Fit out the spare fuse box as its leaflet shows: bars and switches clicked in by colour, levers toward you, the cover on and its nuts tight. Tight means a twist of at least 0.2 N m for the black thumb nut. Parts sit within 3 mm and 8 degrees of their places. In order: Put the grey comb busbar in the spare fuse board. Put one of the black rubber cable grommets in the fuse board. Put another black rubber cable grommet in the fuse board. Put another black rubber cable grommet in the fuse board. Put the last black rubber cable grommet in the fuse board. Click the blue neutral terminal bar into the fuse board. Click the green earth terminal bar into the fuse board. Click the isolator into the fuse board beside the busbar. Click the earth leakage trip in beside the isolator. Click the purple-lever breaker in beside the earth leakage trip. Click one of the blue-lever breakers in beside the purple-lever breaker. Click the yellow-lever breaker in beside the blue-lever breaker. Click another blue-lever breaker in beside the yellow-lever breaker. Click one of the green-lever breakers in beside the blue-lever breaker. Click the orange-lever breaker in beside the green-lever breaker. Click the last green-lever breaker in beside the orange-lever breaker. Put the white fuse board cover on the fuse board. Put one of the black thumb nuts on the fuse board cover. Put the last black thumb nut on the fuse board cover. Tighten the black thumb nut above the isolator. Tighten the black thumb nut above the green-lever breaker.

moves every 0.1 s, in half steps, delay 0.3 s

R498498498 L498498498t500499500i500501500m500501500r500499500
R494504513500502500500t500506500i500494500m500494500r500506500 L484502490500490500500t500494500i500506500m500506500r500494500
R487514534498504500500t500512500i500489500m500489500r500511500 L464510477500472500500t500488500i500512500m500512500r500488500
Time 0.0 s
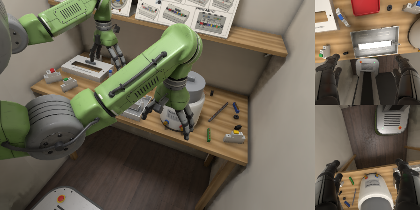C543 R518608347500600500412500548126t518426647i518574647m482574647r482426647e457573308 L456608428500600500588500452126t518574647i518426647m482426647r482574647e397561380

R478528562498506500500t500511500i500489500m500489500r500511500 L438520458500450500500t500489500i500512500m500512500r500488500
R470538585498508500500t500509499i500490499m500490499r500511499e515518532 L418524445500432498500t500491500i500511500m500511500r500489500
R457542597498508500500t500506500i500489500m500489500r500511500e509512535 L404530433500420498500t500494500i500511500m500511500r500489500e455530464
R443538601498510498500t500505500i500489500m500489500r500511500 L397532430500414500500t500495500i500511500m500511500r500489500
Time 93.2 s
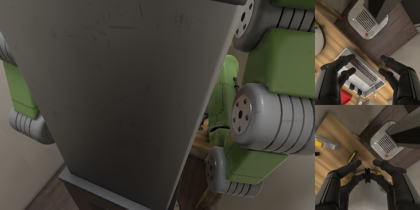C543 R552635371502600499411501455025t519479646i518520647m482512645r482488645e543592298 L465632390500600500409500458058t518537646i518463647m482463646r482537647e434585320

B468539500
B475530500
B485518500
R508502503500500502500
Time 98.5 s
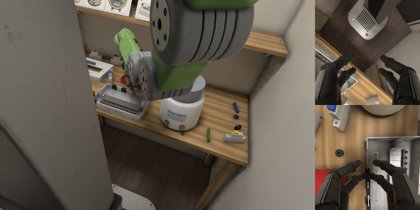C543 R486651442522597490466499406025t519479646i518520647m482512645r482488645e497577377 L436633380500600500409500458058t518537646i518463647m482463646r482537647e405585311

R498502500501500506500
R500504498506500513500
R502506498509500523500
R505510495510500529500
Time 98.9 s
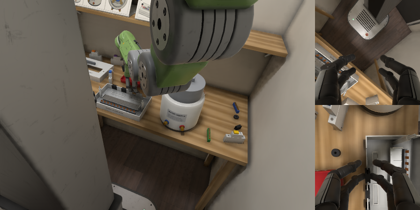C543 R486653442521597489465497406025t519479646i518520647m482512645r482488645e498577378 L436633380500600500409500458058t518537646i518463647m482463646r482537647e405585311

R506512497510500531500
R504514497510500525500
R502514498506500517500
R500516498501500504500
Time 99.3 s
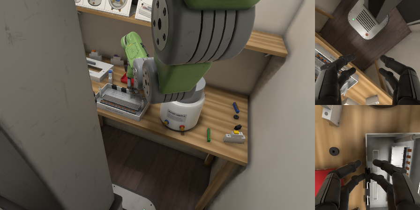C543 R486654442505600494466496406025t519479646i518520647m482512645r482488645e504584371 L436633380500600500409500458058t518537646i518463647m482463646r482537647e405585311

R499520496497500494500
R499524496497500492500
R501526496
R501526496
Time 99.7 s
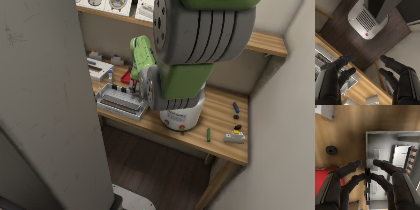C543 R487656443496600498466497406025t519479646i518520647m482512644r482489644e506586370 L436632380500600500409500458058t518537646i518463647m482463646r482537647e405585311

hold
hold
hold
R501508494
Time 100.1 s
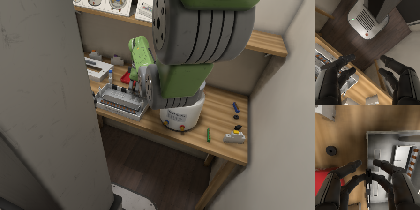C543 R487656443498600498466498406025t519479646i518520647m482514644r482491642e506586370 L436632380500600500409500458058t518537646i518463647m482463646r482537647e405585311

R501494492
R501486494
R499480496
R499480496
R501486496
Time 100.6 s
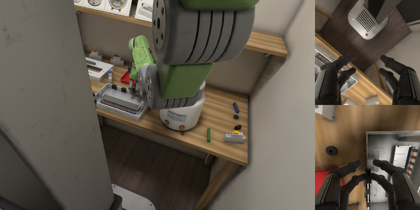C543 R487655442498600497466497406025t519479646i518520647m482513645r482489644e506586369 L436633380500600500409500458058t518537646i518463647m482463646r482537647e405585311

hold
hold
hold
hold
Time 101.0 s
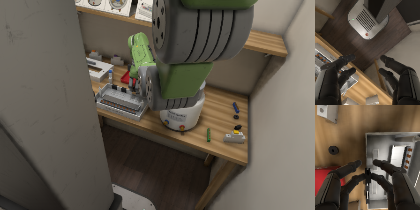C543 R487652442499600497466497406025t519479646i518520647m482513645r482489644e506585369 L436632380500600500409500458058t518537646i518463647m482463646r482537647e405585311

hold
hold
R498500498499502494500
R498500498498502486500
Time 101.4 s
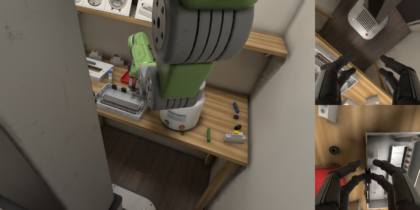C543 R487652442499600497466497406025t519479646i518520647m482513645r482489644e506585369 L436633380500600500409500458058t518537646i518463647m482463646r482537647e405585311

R496502501498502484500
R498502500498502488500
R498506500499502492500
R500508500
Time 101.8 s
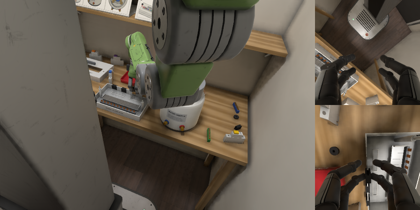C543 R486653443506600496465498406025t519479646i518520647m482513645r482489644e503583371 L436633380500600500409500458058t518537646i518463647m482463646r482537647e405585311

R498508498502500502500
R498504498503500506500
R500502498506500513500
R502506498509500523500
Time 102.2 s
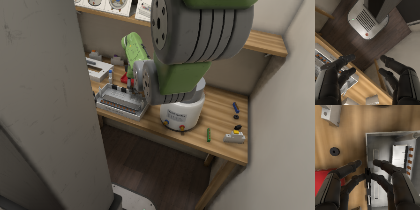C543 R486654443509599495464499407025t519479646i518520647m482513645r482489644e502583372 L436633380500600500409500458058t518537646i518463647m482463646r482537647e405585311

R505510495510500529500
R505510495510500529500
R504510497507500521500
R502510498503500508500
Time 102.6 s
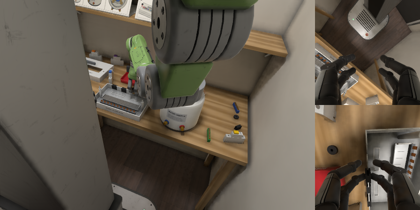C543 R486656443495600500464499407025t519479646i518520647m482513645r482489644e506587368 L436633380500600500409500458058t518537646i518463647m482463646r482537647e405585311

R500510498496500488500
R498510500492500473500
R498510500493500477500
R500510498
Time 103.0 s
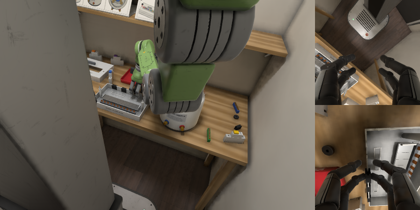C543 R486658443489599502464498407025t519479646i518520647m482513645r482489644e508589366 L436633380500600500409500458058t518537646i518463647m482463646r482537647e405585311

hold
hold
hold
R502502498
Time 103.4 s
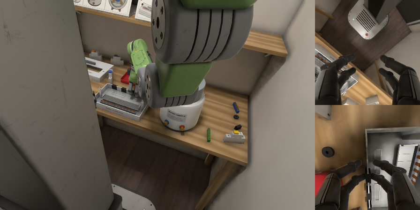C543 R486660443500600499464499407025t519479646i518520647m482513645r482489644e505587369 L436633380500600500409500458058t518537646i518463647m482463646r482537647e405585311

Rm500503499r500497499
Rm500509499r500492498
Rm500508498r500492498
Rm500510499r500492498
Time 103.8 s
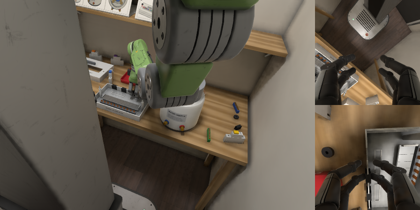C543 R486660443499600499464499407025t519479646i518520647m482513645r482489644e505587369 L436633380500600500409500458058t518537646i518463647m482463646r482537647e405585311

Rm500505501r500492502
Rm500501503r500496504
Rr500500503
Rr500501503
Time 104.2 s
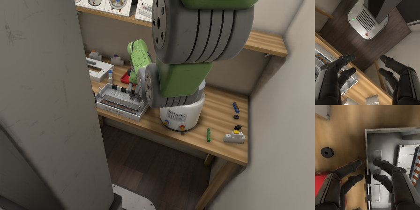C543 R486660443500600499464499407025t519479646i518520647m482523644r482480642e505587369 L436633380500600500409500458058t518537646i518463647m482463646r482537647e405585311

Rm500498501
hold
hold
hold
R502484498
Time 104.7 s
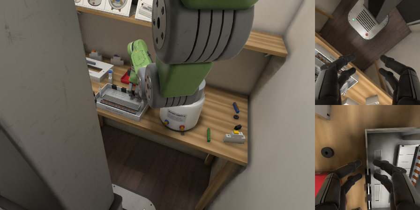C543 R486660443500600499464499407025t519479646i518520647m482521647r482478647e505587369 L436633380500600500409500458058t518537646i518463647m482463646r482537647e405585311

R504468499
R514446502502498498500
R531434506505494495500
R563432515509488491500
R590438522512482488500
